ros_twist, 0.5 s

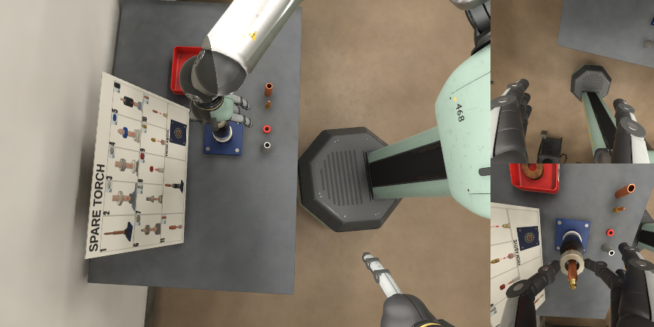R 609 -136 196, -1 -1 -100, -100 -4 1, 33, tips 0 -27 145, 23 78 145, 0 24 146, -23 78 145. L 339 276 345, 0 0 -100, 0 -100 0, 126, tips 0 76 145, 23 -74 147, 0 -74 147, -23 -74 147. Base. Camera 556 78 880, -1 -14 -99, -100 9 0

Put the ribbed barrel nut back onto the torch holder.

right_twist: {linear: {x: -0.001, y: 0.000, z: -0.052}, angular: {x: 0.00, y: 0.00, z: 0.00}}
right_gripper: {position: 0.018}
right_thumb: {thumb_x: 0.000, thumb_y: 0.000, thumb_z: 0.000}
right_index: {index_x: 0.000, index_y: 0.000, index_z: 0.000}
right_middle: {middle_x: 0.000, middle_y: 0.000, middle_z: 0.000}
right_ring: {ring_x: 0.000, ring_y: 0.000, ring_z: 0.000}
left_twist: {linear: {x: 0.000, y: 0.000, z: 0.000}, angular: {x: 0.00, y: 0.00, z: 0.00}}
left_gripper: {position: 0.126}
left_thumb: {thumb_x: 0.000, thumb_y: 0.000, thumb_z: 0.000}
left_index: {index_x: 0.000, index_y: 0.000, index_z: 0.000}
left_middle: {middle_x: 0.000, middle_y: 0.000, middle_z: 0.000}
left_ring: {ring_x: 0.000, ring_y: 0.000, ring_z: 0.000}
cmd_vel: {linear: {x: 0.000, y: 0.000}, angular: {z: 0.000}}
